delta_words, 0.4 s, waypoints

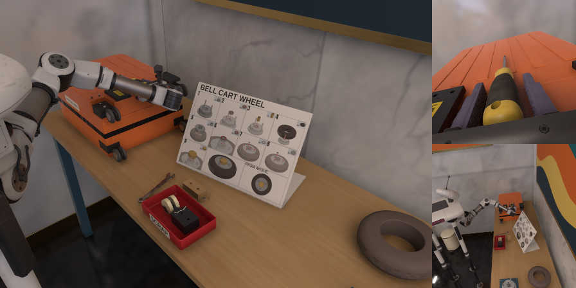R -299 524 1217, -67 7 74, 74 1 67, 52. Base. Camera 745, 0 55 84, 100 0 0

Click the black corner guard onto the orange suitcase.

R left 7 up 41 near 4 tipnear 4 tipright 3 B500500500
